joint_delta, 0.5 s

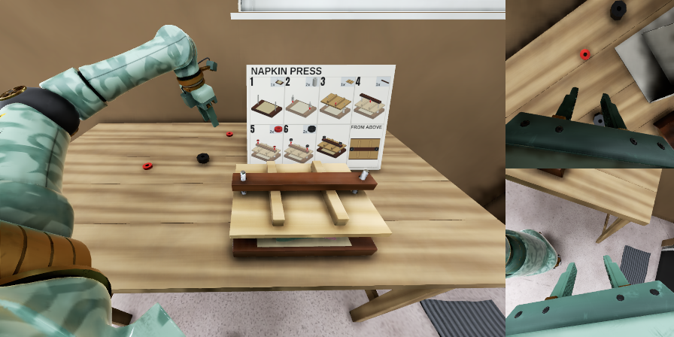R joints 145 101 -84 141 155 -117 20, 363 -341 148, 34 25 -91, 87 -45 20, 50. L joints 124 72 -89 89 125 -108 40, 592 466 108, 29 -1 -96, -21 -98 -5, 43. Torso joints 142. Base. Head 34 41. Camera 233 48 359, 62 43 -66, 57 -82 0

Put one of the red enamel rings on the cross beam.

R500500500500500500500500 L448370471275470584439500 B500500500 E499500
